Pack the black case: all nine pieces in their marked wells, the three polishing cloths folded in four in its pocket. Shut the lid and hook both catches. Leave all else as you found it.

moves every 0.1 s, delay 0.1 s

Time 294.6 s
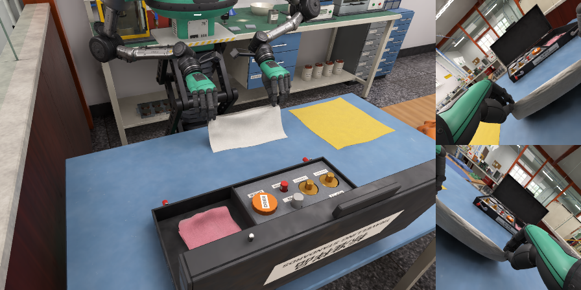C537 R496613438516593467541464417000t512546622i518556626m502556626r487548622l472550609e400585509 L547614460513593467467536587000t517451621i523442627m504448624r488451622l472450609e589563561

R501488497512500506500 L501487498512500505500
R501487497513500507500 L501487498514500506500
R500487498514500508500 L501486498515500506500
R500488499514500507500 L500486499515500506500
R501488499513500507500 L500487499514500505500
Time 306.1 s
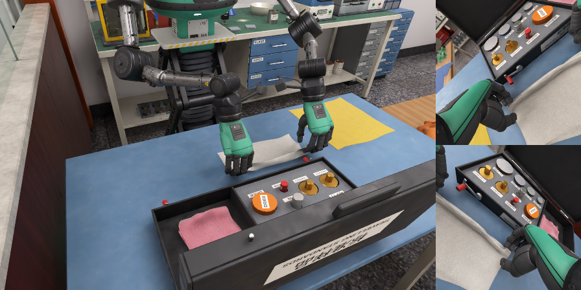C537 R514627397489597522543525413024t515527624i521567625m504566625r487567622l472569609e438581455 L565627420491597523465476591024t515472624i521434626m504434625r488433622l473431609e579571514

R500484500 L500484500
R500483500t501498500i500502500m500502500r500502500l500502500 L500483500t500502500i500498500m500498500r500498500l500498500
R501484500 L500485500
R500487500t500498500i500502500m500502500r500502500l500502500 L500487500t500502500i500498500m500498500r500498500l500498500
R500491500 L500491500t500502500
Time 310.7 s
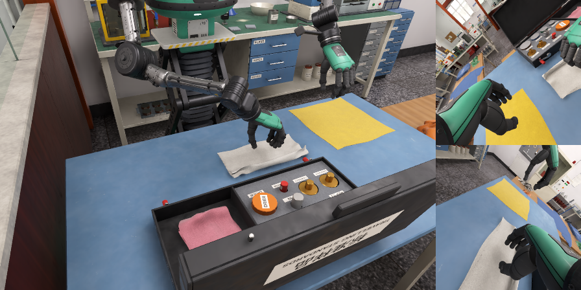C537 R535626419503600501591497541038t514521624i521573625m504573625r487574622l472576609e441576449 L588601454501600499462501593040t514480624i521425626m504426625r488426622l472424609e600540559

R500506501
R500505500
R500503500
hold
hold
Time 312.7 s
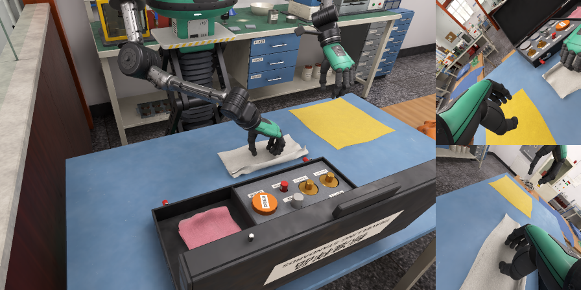C537 R535632418503600501591497541038t514521624i521573625m504573625r487574622l472576609e443577450 L588601454501600499462501593040t514480624i521425626m504426625r488426622l472424609e600540559

R500504501t501499501
R500505501
hold
R499505500
hold
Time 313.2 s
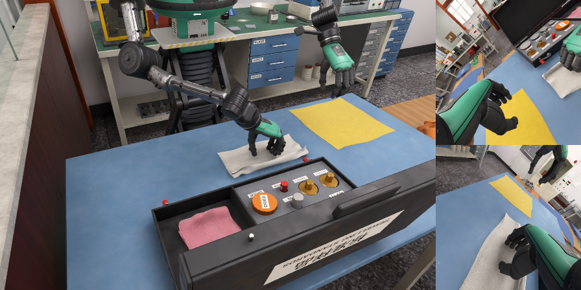C537 R535632418503600501591497541038t515520624i521573625m504573625r487574622l472576609e444577450 L588601454501600499462501593040t514480624i522425626m504426625r488426622l472424609e600540559

hold
R499504501500500501500
R499504501500500502500
R500504501500500502500
L500500500
R499504501500500500500
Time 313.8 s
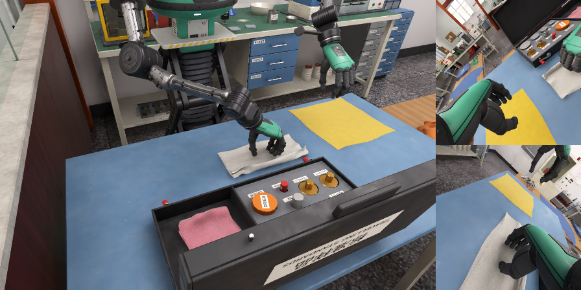C537 R535632418500600500591500541038t515520625i521573625m504573625r487574622l472576609e444576450 L588601454501600499462501593040t514480624i521425626m504426625r488426622l472424609e600540559

hold
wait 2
Rt500503499r501496500l500496500
Rt501507499i500498500m500499500r501494500l500495500
Rt501512498i500495500m500498500
R499505500t501512497i500494499m500497499
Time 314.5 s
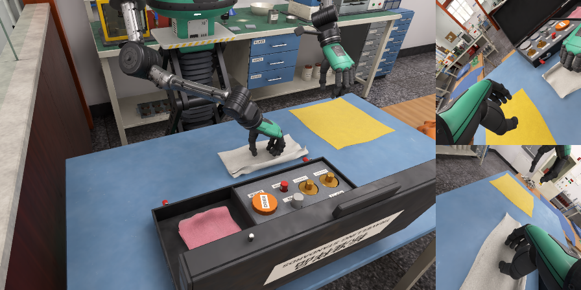C537 R535632418501600500591499541034t515524624i521573625m504573625r488570622l472572609e444576450 L588601454501600499462501593040t514480624i521425626m504426625r488426622l472424609e600540559

Rt501515496i499491498m500495499r500498500l501498500
R498504500t500509498i499493499r500498500l501497500
Rt500508498i500494499m500496499
R498504500t500503500i500497500m500497500r500497500l500497500
Rt500499501i500499500r500497500l500497500
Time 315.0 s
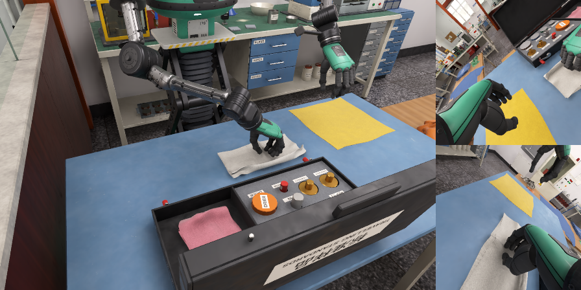C537 R535633418501600500591499541012t516539621i521564624m504567624r488566622l473568609e444577450 L588601454501600499462501593040t514480624i521425626m504426625r488426622l472424609e600540559

R499504500t500495502i500501501m500500501l500497500
R499505500t499494502m500500501r500497500l500497500
Rt499494502i500502501
Ri500503501
Rt500494502i500504502m500501502r500502500l500502500
Rt499492502r500504500l500504500
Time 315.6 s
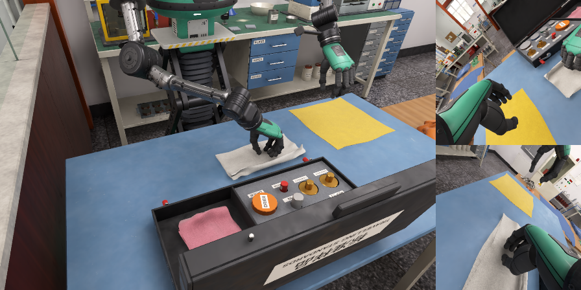C537 R535633418501600500591499541013t516536622i521562624m504565624r488562622l473564609e444576450 L588601454501600499462501593040t514480624i521425626m504426625r488426622l472424609e600540559

R498505500t499490502
Rt500496501r500499500l500499500
Rt500502500i500501500m500499500r500495500l500495500
R498505500t501508499i500498500
Rt501509498m500498499
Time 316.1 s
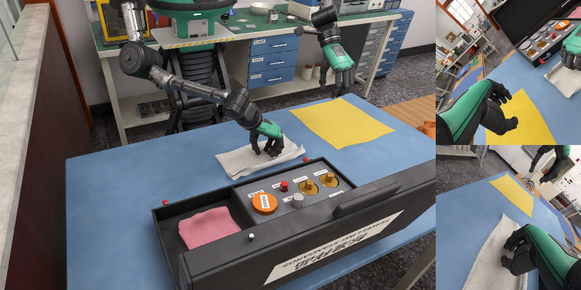C537 R535632418501600500591499541013t515535623i521562624m504564625r488561622l472563610e444576450 L588601454501600499462501593040t514480624i521425626m504426625r488426622l472424609e600540559

Rt501513496i500494499m500497499
Rt501510496i500494498m500496499r500499500l500499500
Rt500505499i500497499m500498500l500498500
Rt500499501i500499500r500498500
Rt500497502i500500501
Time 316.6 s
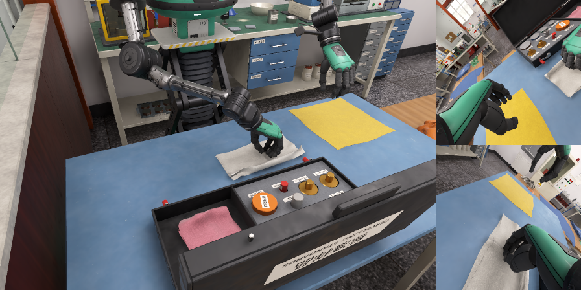C537 R535633418501600500591499541000t516545621i521558623m504560624r488559622l472561609e444577450 L588601454501600499462501593040t514480624i521425626m504426625r488426622l472424609e600540559

Rt500496502i500501501m500500501l500499500
Rt499495502r500498500l500499500
Rt499495502l500498500
Ri500502501
Rt500496501
Rt500496501i500503501m500501501
R499504500t500495501r499501500l500501500
Rt499492502i500504501m500503501r499505500l500505500
R499502500t499491502i500505502r500507500l500507500
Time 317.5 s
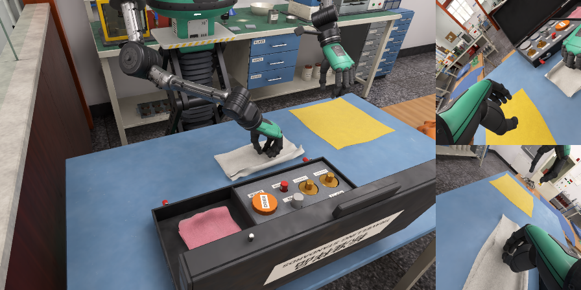C537 R535632418501600500591499541004t516540623i521558624m504560624r488557622l472559609e444576450 L588601454501600499462501593040t514480624i521425626m504426625r488426622l472424609e600540559

R498501500t499490502i501506502m500505501r500507500l500507500
R498500500500499501500t500488501i501509501m500507501r500506500l500506500
R498499499i501507501m500504501r500502500l500502500
R499498499500499500500t500488500i500511500m500507500r500504500l500505500
R499498498500499500500t500495500i500507500m500505500r500502500l500502500
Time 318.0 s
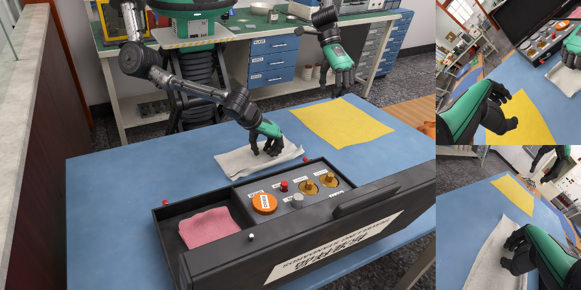C537 R535632418500600500591500542023t515528624i521565625m504566625r487566622l472567610e444576450 L588601454501600499462501593040t514480624i521425626m504426625r488426622l472424609e600540559

R498498497500498500500t500496500i500506500m500505500r500506500l500506500
R498498497i500501500
R498498497500499500500t500497500i500502500m500503500r500506500l500506500
R497499497500499500500m500503500
R497500497500498500500t500497500i500503500m500503500r500504500l500504500
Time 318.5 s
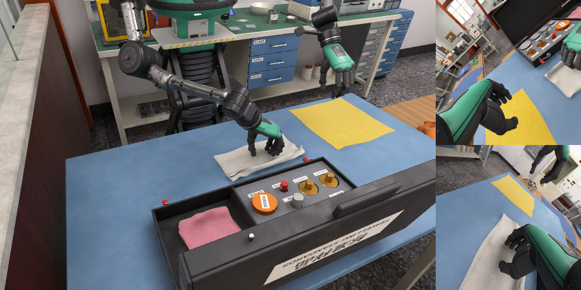C537 R534631417500600500590500544036t515521624i521573625m504572625r487572622l472574610e444576449 L588601454501600499462501593040t514480624i521425626m504426625r488426622l472424609e600540559

R497502497m500502500
R498502498
R499503498500499500500
R499503499
R500503500
